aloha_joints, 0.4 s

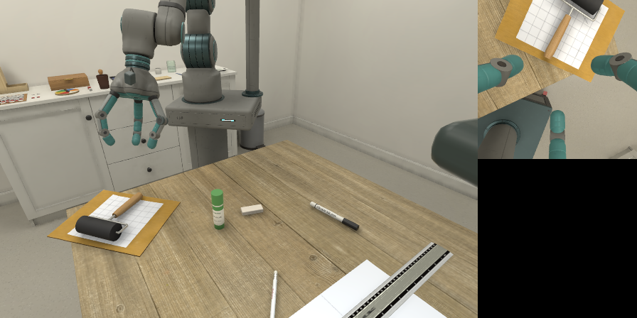R joints -7 -17 22 129 -11 23 112, 482 -35 162, 41 -3 -91, -10 -99 -1, 90, tips 0 -55 179, 47 28 178, -47 28 178. Camera 1063 375 449, -86 -19 -47, -21 98 -2
[-0.116, -0.304, 0.391, 2.249, -0.201, 0.398, 1.960, 0.49, 0.000, -0.055, 0.179, 0.047, 0.028, 0.178, -0.047, 0.028, 0.178]

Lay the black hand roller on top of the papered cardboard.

[-0.118, -0.310, 0.388, 2.254, -0.194, 0.410, 1.955, 0.49, 0.000, -0.055, 0.178, 0.047, 0.028, 0.178, -0.047, 0.027, 0.178]
